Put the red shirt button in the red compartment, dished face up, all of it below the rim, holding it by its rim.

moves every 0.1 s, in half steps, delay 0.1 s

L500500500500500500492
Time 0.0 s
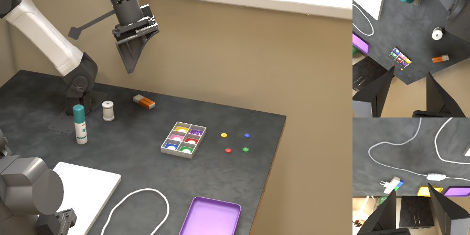C534 R446676394539592493505505600075 L472667548535591476491529595075

L514504492501504496500
L541512481504510491490
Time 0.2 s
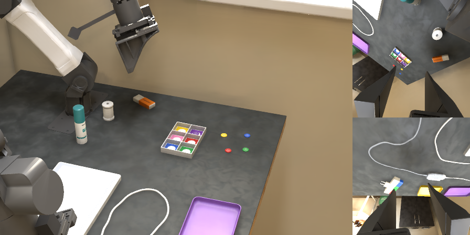C534 R446676394539592493505505600075 L472667548535591476491529595067

L572522467508516483500
L606528454512518474492
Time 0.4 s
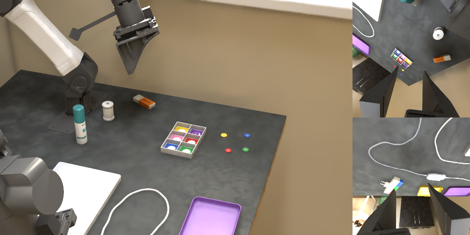C534 R446676394539592493505505600075 L473668546533591475495529596059

L633534447514520465500
L648538443514520459493
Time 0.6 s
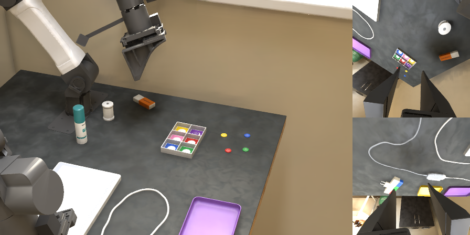C534 R446676394539592493505505600075 L478671543534591475502526597051

L658538440513520455500
L659538436513522453492
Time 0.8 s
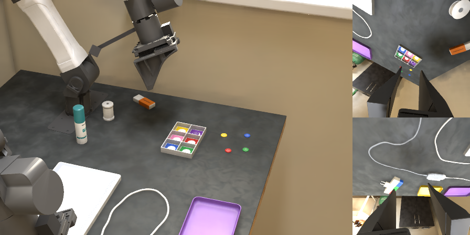C534 R446676394539592493505505600075 L487675539537590476510522597044

L659540436512524451500
L655544437512526451492
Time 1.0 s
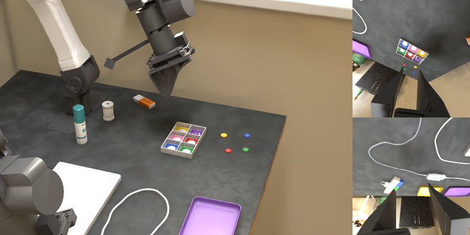C534 R446676394539592493505505600075 L496679534542587476517518597036

L650548440512526451500
L644550444512528451500
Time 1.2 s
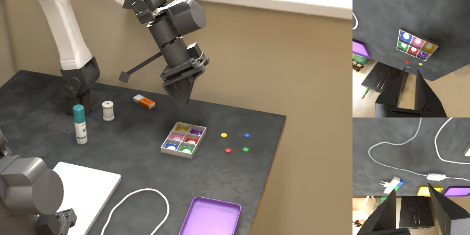C534 R446676394539592493505505600075 L505684530547585476524514596028

L631546449511526456500
L616540455510524460500
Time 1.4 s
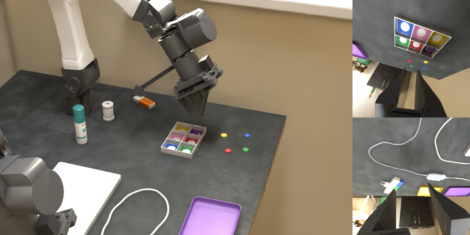C534 R446676394539592493505505600075 L514689526552582476531509595028

L596530463506518467500
L577520471504512476500
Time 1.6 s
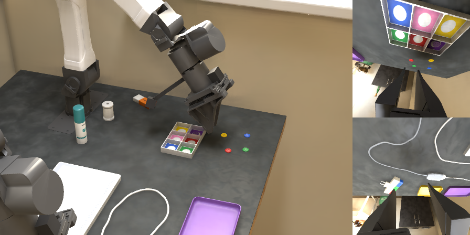C534 R446676394539592493505505600075 L520694523556579475537504593028

L557508479
hold
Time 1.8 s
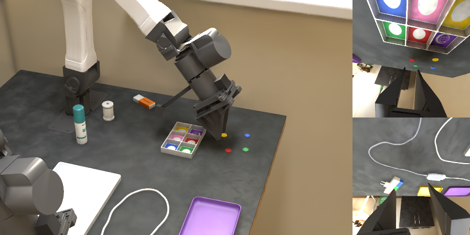C534 R446676394539592493505505600075 L525696521559577474540501592028

L523496494502502491500
hold
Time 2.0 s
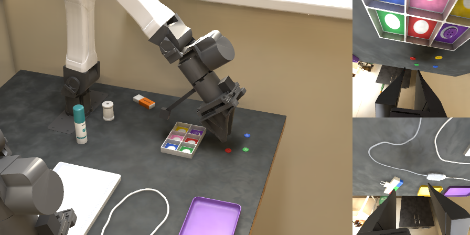C534 R446676394539592493505505600075 L528696520560575473540501592028

hold
L508506498502500499500
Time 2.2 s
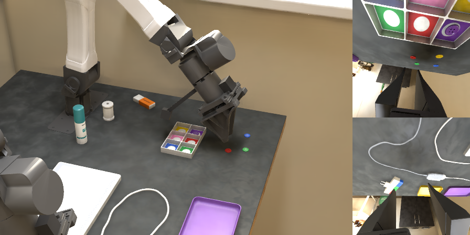C534 R446676394539592493505505600075 L528696520561575473540500591028

L507518496503500503500
L505532497504500507500
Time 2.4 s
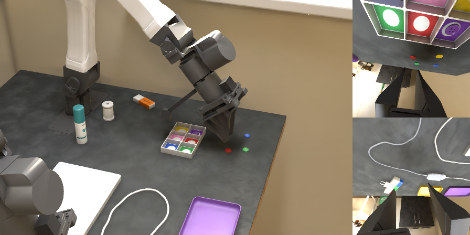C534 R446676394539592493505505600075 L528696520560575473540500591028

L503540497504500509500
L503538497504500509500
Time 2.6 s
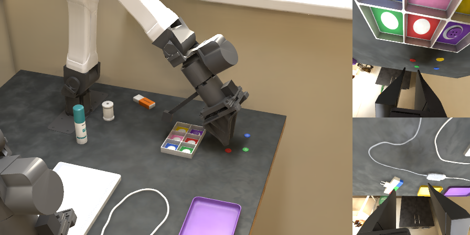C534 R446676394539592493505505600075 L528699519558577474541500591028

L503528497504500507500
L503518497
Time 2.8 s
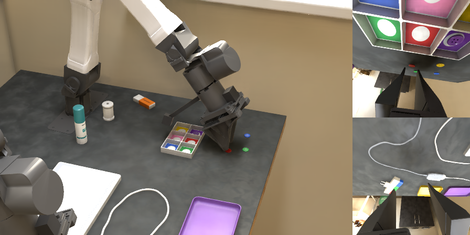C534 R446676394539592493505505600075 L528702519556579475541500591028

hold
hold
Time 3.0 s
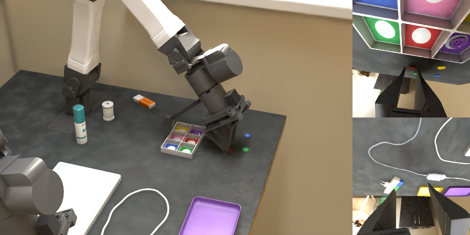C534 R446676394539592493505505600075 L529704519555580475541500591028

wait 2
L504504499
L504506501501500502497
hold
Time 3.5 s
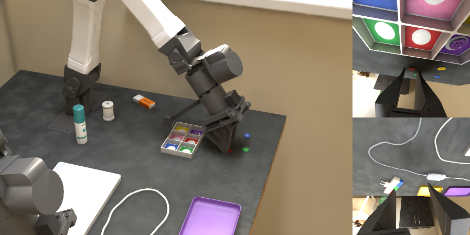C534 R446676394539592493505505600075 L529704519555580475541500591028

L504504499501500502497
L503504497
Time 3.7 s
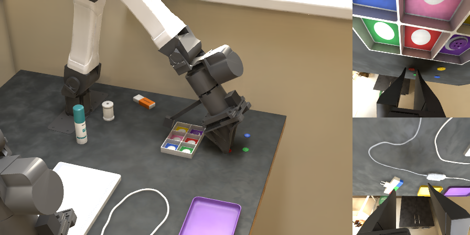C534 R446676394539592493505505600075 L529704520555580476540500592025

L503504497500500500497
hold
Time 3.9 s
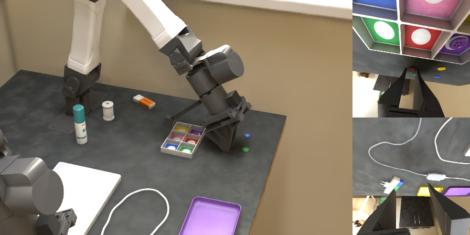C534 R446676394539592493505505600075 L529704520554580476540500591022

L502504499500500500497
hold
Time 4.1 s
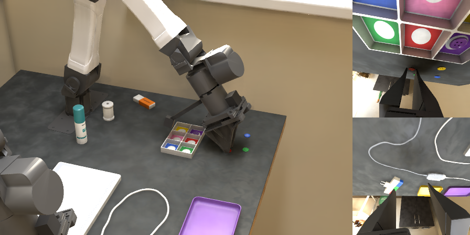C534 R446676394539592493505505600075 L529704520554580476540500591019

L502504499500500500497
L501504498
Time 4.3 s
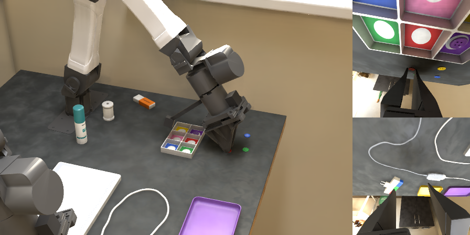C534 R446676394539592493505505600075 L529704520554580476540500592016

L501504498500500500497
hold
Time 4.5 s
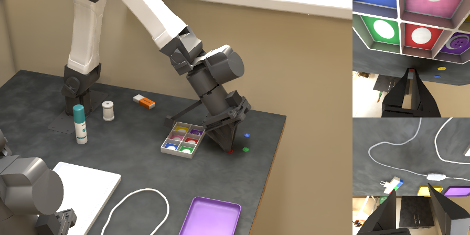C534 R446676394539592493505505600075 L529704519554580476540500591014

L500504500500500500497
hold
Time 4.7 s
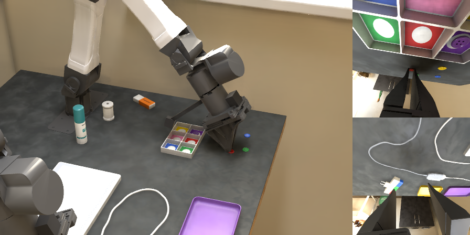C534 R446676394539592493505505600075 L529704519555580476540500591011

L496506501501500502497
hold
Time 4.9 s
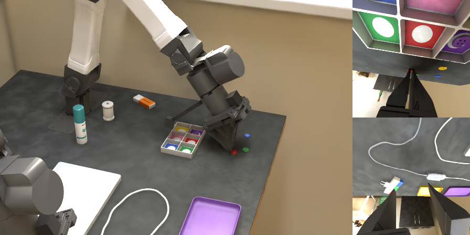C534 R446676394539592493505505600075 L530704519555580476540500591005

hold
hold
L498500501500500500525
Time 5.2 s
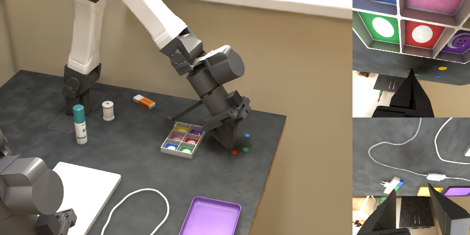C534 R446676394539592493505505600075 L530704519555580476540500591000

L500494500
L505490497499500498500
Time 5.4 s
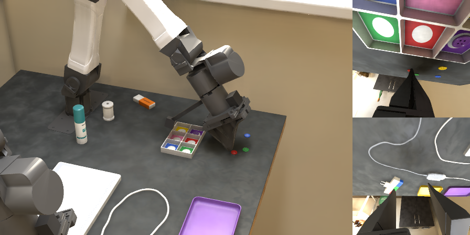C534 R446676394539592493505505600075 L529704519555580476540500591009

L512488497501500496500
L517490494
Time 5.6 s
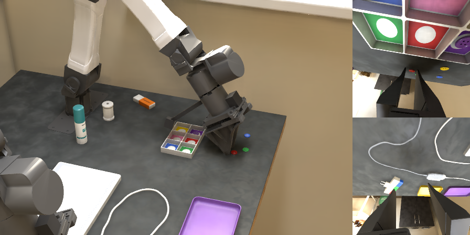C534 R446676394539592493505505600075 L529704519555580475541501591025

L517498495
L514506496502500499500
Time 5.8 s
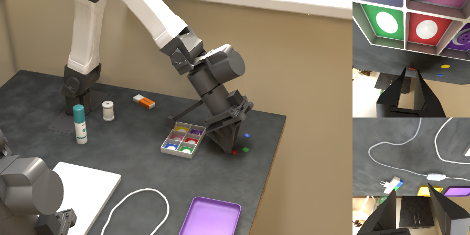C534 R446676394539592493505505600075 L530703518556579474541501591025

L508512500502500501500
L506510500502500501500
